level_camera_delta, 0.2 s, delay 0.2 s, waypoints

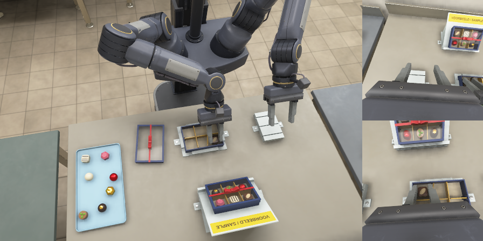R 148 808 332, 13 79 -60, -98 0 -21, 28. L 354 704 356, 12 74 -66, -98 -1 -18, 60. Camera 851, 2 89 45, 100 -3 0

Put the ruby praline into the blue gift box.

R481473497500500500508 L500500501
